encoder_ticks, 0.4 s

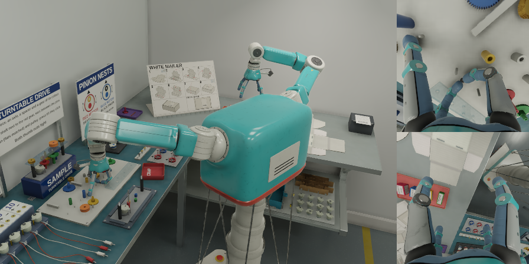R joints 72 97 -43 123 115 -101 -41, 340 -375 243, 1 1 -100, 0 100 1, 126, tips 0 -73 123, 72 0 123, 0 72 123, -72 0 123. L joints 94 77 -116 96 -76 55 61, 460 430 0, 0 0 -100, 85 53 0, 6, tips 0 10 111, 91 0 113, 0 -9 111, -91 0 113. Torso joints 363. Base. Camera -705 1066 925, 62 -64 -46, -70 -71 5
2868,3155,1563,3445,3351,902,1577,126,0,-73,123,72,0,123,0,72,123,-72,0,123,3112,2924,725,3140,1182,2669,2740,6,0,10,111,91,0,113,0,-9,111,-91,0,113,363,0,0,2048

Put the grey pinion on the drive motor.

2868,3155,1563,3445,3351,902,1577,126,0,-73,123,72,0,123,0,72,123,-72,0,123,3130,2940,732,3150,1187,2693,2739,0,0,7,109,88,0,116,0,-4,108,-86,0,117,363,0,0,2048
